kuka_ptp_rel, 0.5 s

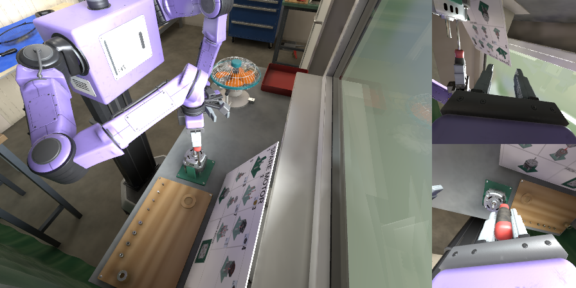R joints 73 41 109 112 -54 -127 -101, 450 -121 228, 0 0 -100, 56 -83 0, 30. L joints 112 -6 8 128 -70 122 -54, 444 68 174, 80 -60 -6, 60 80 -1, 46. Torso joints 827. Base. Camera 721 -513 755, -29 58 -76, 89 46 1

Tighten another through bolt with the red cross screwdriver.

R: PTP_REL {A1 9.11, A2 1.00, A3 -10.01, A4 -0.41, A5 -0.41, A6 9.43, A7 59.59}
R: GRIP(0.4)
L: PTP_REL {A1 -0.14, A2 -0.01, A3 -0.03, A4 -0.10, A5 -0.06, A6 0.08, A7 -0.07}
